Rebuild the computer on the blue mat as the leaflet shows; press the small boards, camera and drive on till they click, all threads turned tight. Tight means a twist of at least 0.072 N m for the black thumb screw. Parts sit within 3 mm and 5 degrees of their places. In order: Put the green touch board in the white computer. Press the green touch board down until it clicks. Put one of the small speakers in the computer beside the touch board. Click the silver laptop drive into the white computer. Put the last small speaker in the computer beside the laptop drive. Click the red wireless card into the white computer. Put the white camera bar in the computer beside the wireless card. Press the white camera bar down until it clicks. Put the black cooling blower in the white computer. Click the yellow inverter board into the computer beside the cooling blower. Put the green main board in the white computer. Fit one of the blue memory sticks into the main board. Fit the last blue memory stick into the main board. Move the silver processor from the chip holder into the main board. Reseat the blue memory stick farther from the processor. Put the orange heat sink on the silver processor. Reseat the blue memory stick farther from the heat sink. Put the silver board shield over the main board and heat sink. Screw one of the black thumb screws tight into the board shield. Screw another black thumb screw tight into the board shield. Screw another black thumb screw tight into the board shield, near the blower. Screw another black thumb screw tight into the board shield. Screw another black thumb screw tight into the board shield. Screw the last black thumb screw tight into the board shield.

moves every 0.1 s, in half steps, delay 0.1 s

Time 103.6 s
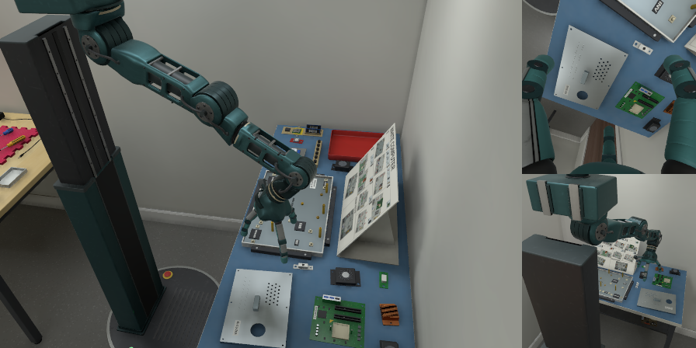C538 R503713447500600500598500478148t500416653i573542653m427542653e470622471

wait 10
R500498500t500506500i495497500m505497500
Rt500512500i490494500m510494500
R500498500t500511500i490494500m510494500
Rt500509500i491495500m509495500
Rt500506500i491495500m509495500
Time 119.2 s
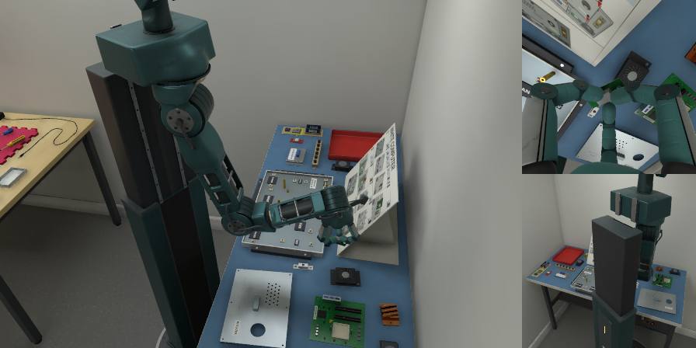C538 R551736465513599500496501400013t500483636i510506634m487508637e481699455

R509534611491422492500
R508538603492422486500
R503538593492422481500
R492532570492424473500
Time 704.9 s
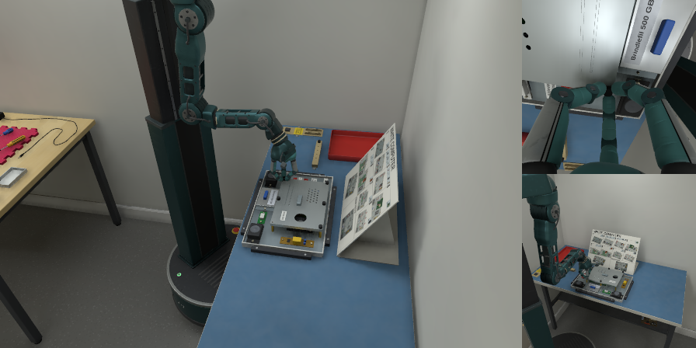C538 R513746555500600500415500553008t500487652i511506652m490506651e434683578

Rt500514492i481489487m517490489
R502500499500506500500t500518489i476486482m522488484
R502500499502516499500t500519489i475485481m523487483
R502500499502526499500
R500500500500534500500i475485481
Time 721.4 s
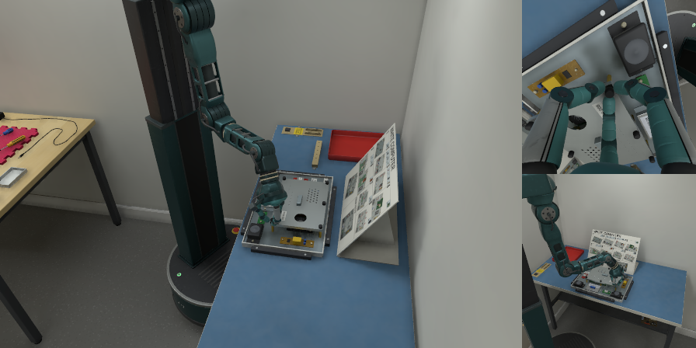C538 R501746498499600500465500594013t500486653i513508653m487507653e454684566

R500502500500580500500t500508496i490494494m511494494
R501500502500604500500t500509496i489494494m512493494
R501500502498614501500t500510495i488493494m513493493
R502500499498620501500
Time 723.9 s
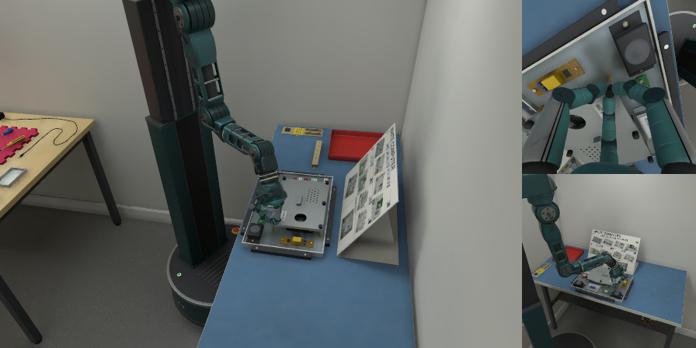C538 R501746498500600500464500593009t500488652i512507651m489507651e454684566

R500498503500560500500t500508496
R500500503501590502500i490494494m511494494
R501500502501608502500t500509495i489494494
R501500502500616500500
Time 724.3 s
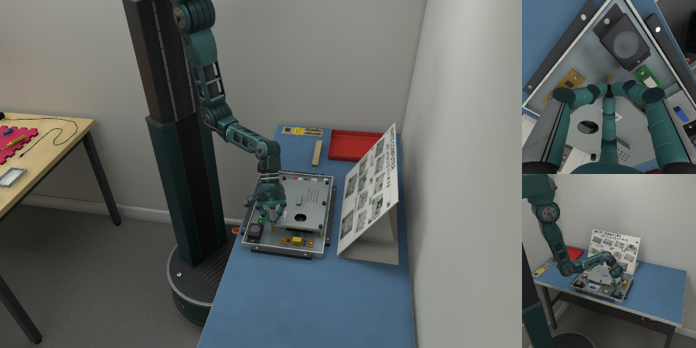C538 R501746498500600500501500600008t500488652i511506651m489506651e457683564

R501498502498620501500
R501498502501624502500t500507496i491495495m509495495
R501498502501624502500t500503498i497498498m503498498
R501498502501612502500t500499500i501500500m499500500
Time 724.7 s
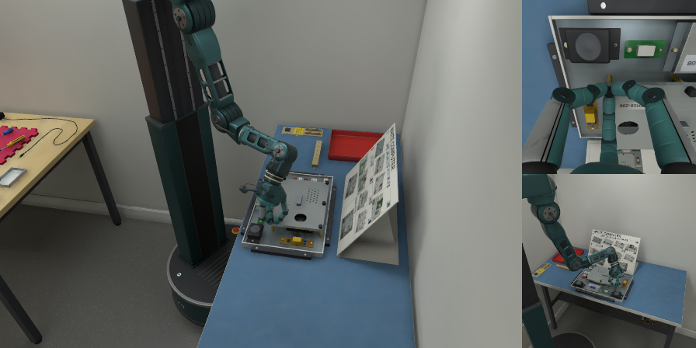C538 R501746498501600500575500566008t500488652i511506651m489506651e467680556

R502498499501536502500t500499500i501501500
R503498500503446500500t500498500i502501500m498501500
R501500502503392500500t500498500m498501500
R498500504500378500500t500495500i503502500m496502500
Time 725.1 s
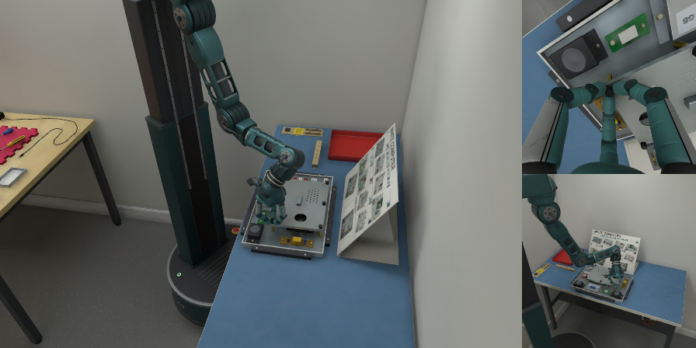C538 R502746498500600500590500543012t500486652i513508652m488507651e471678552

R498500501500378500500t500495500i504502500m496502500
R498500501500378500500i503502501m496502501
R499500498499384498500
R498502501500392497500
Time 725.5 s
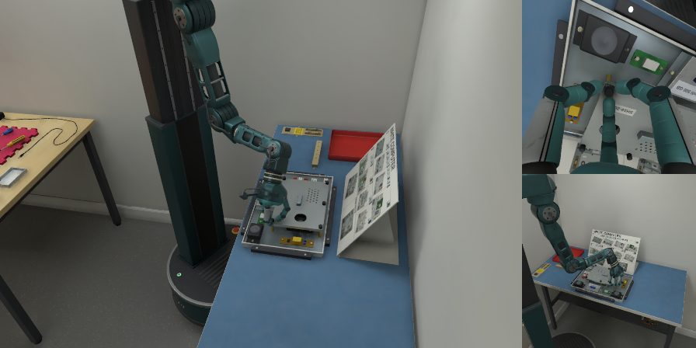C538 R502746498499600501526499597021t500481652i516509652m484509651e461682561

R500500500499416498500t500504500i496498500m503498500
R499500498497448497500
R500500500499482498500i496498500m504498500
R498502501502506499500t500504500i496498500m504498500
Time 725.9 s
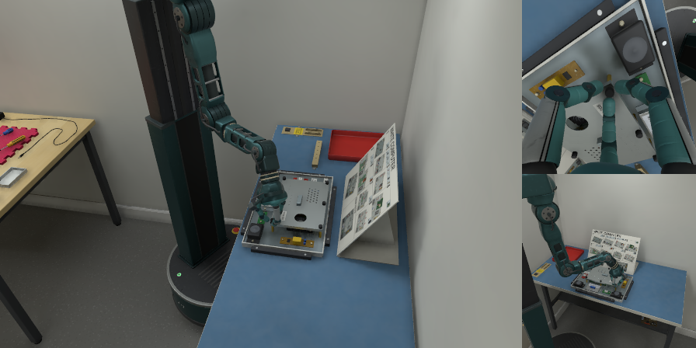C538 R501746498499600500467500594018t500483652i515508652m485509652e455684566

R501500502502538499500t500500501i499499500m501500500
R500500500500572500500t500504499i495497498m505497498
R500500500500598500500t500507497i490494495m509495495
R502500499500614500500t500510495i486492492m513493493
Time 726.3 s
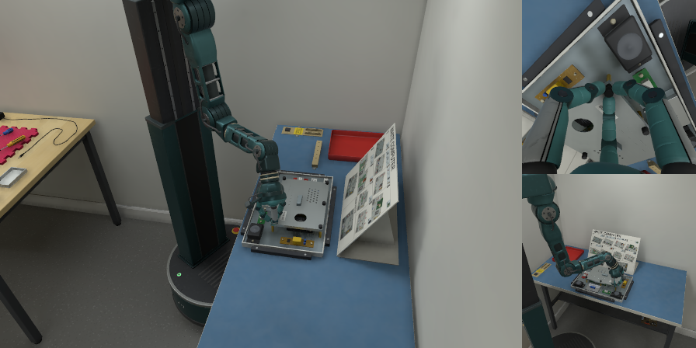C538 R501746498500600501490499599012t500485652i512507652m488507652e456683565

R502500499501620502500i488493493m512493493
R502500499500622503500i489494493
R502498499500622503500t500505497i493496496m507496496
R502498499500622500500t500501500i499499500m501499500
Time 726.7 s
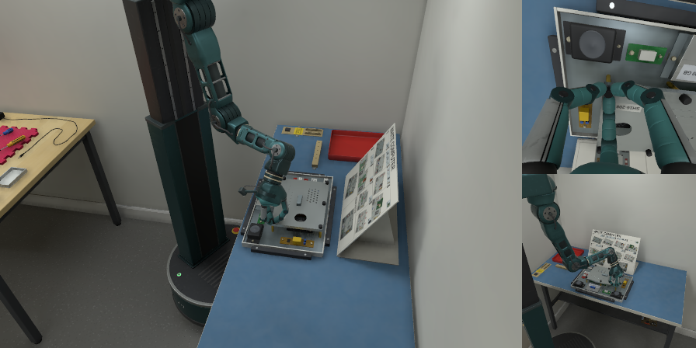C538 R501746498500600500566500575008t500487651i510506651m489506651e466681557

R500498497500586500500t500499500i501500500m499500500
R500498497501498502500t500498500i501501500m498501500
R500500500503420500500t500498500i501501500m498501500
R500502503502384499500t500497500i501501499m497502500
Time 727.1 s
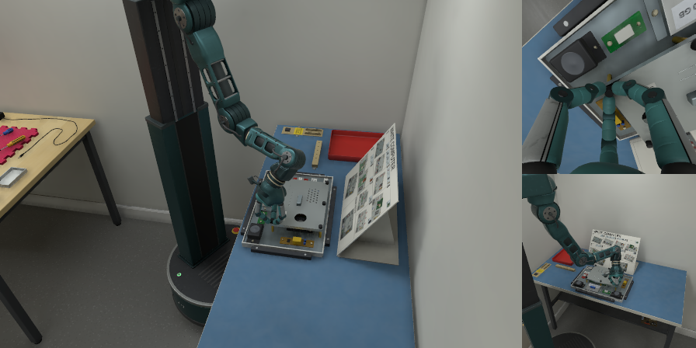C538 R501746498500600499594500533012t500486652i512507652m488507652e472677550

R498500501500378500500t500496500i503502499m497502500
R498500501500378500500t500497500
R500500500499380498500t500498500i504502500m498501500
R500502500500386497500m498501501
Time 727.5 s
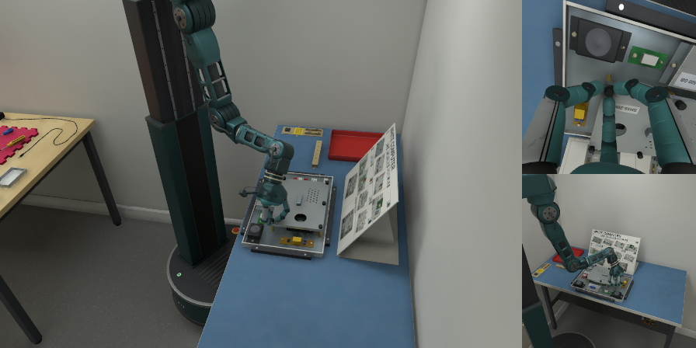C538 R501746498499600501538500592018t500482652i515508651m485509652e462682560

R500500500500398497500t500502501i499500501m501500501
R502500499499428498500t500504501i498499501m503498501
R500500500497462497500i497498501
R500500500499492498500t500505500i496498500m504498500
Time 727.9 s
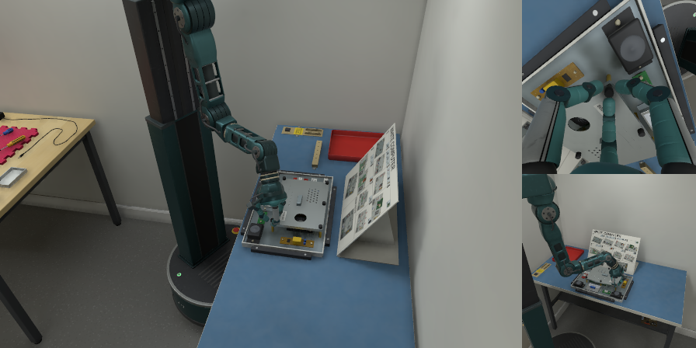C538 R501746498499600500470499595019t500483653i516509652m485509653e455684566

R498500501500516500500t500501500i498499500m501499500
R500502500500552500500t500504498i495497498m505497498
R500502500502586499500t500508496i491495495m510494495
R500500500500606500500t500510496i490494494m511494494
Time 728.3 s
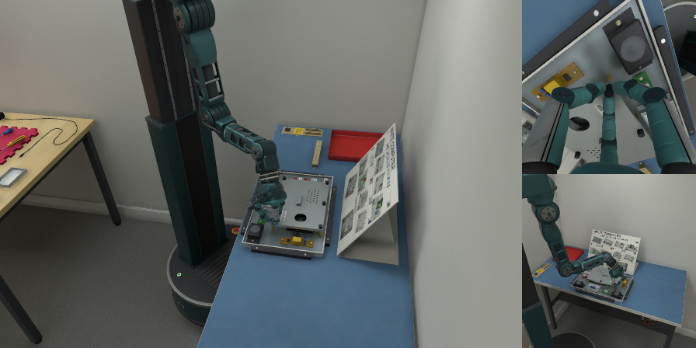C538 R501746498500600500480500598012t500486653i512507652m488507652e455684566

R502500499501616502500t500510495i490494494m511493493
R502500499501620502500t500510495i489494494m513493493
R502500499500622500500i490494494m511493493
R500498500498622501500t500504499i496497498m505497498
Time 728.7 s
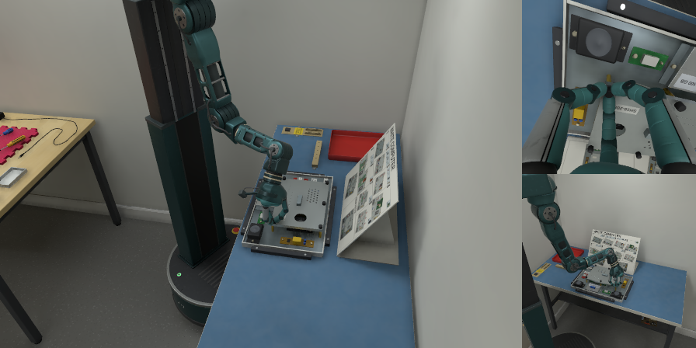C538 R501746498500600501555499583008t500488652i511506651m490506652e464681558

R500498500501620502500t500499500i501500500m499500500
R500498500501554502500t500499500m499501500
R502500499501460502500t500498500i502501500m498501500
R501500502500398500500t500498500m498501500
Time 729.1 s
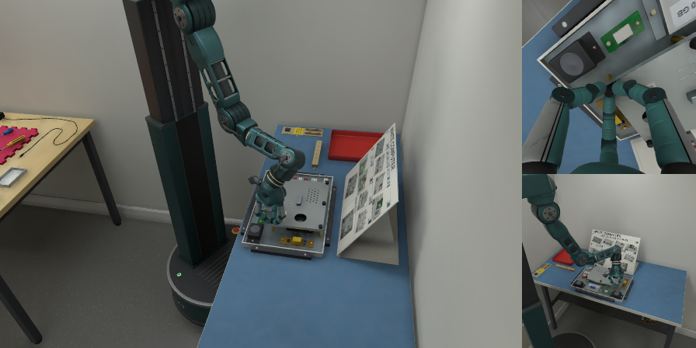C538 R501746498500600500596500527011t500486652i512507652m488507652e473677549

R500500503500380500500t500496500i503502500m496502500
R498500501500378500500t500495499i505503500m495503500
R499500498500378500500t500496500i504502501
R499500498500382497500m497502501
